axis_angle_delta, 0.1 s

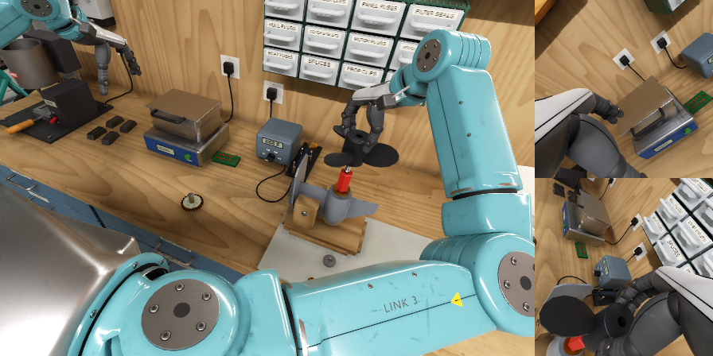R 512 -370 315, -1 0 -100, 80 60 -1, 44, tips 16 16 125, 25 75 125, 6 75 125. L 522 200 341, 0 0 -100, -100 0 0, 96, tips 15 12 123, 21 -106 124, 4 -106 125. Base. Camera 1 -316 643, 70 19 -69, 29 -96 4

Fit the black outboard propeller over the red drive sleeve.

right position: 0.0 0.1 -0.1; rotation: 0.65 -0.68 0.34 0.2; gripper: 2.9; thumb: 0.2 2.9 -0.7; index: -0.2 -1.5 -0.3; middle: 0.0 -1.5 -0.4
left position: 0.0 0.0 0.0
base: 0.0 0.0 0.0
